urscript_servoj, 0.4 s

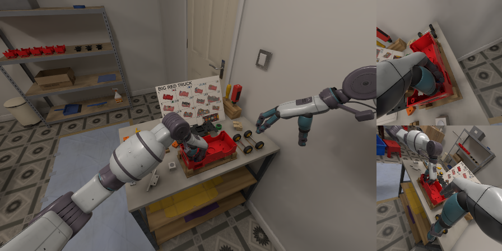R joints 67 73 -38 115 99 -69 -28, 598 -327 272, 1 0 -100, 47 89 0, 119, tips 21 -14 152, 30 130 154, 6 130 154. L joints 59 24 -47 105 47 -84 -5, 640 -18 55, -8 15 -99, -52 84 17, 0, tips 22 -47 153, 34 -67 155, 9 -65 154. Torso joints 489. Base. Camera 194 2 663, 76 2 -66, 2 -100 0
servoj([1.1702, 1.2746, -0.6672, 2.0102, 1.7297, -1.2062, -0.4872]) # right
rq_move(0) # right
set_thumb([0.021, -0.014, 0.152]) # right
set_index([0.030, 0.130, 0.154]) # right
set_middle([0.006, 0.130, 0.154]) # right
servoj([1.0295, 0.4146, -0.8129, 1.8395, 0.8231, -1.4746, -0.0825]) # left
rq_move(255) # left
set_thumb([0.022, -0.047, 0.153]) # left
set_index([0.034, -0.067, 0.155]) # left
set_middle([0.009, -0.065, 0.154]) # left
set_torso([0.489])
set_base([0.000, 0.000, 0.0000])

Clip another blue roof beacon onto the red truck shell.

set_middle([0.006, 0.130, 0.155]) # right
servoj([1.0299, 0.4137, -0.8132, 1.8390, 0.8228, -1.4746, -0.0825]) # left
rq_move(225) # left
set_thumb([0.021, -0.040, 0.153]) # left
set_index([0.034, -0.075, 0.154]) # left
set_middle([0.009, -0.076, 0.154]) # left
set_base([0.000, 0.000, 0.0001])
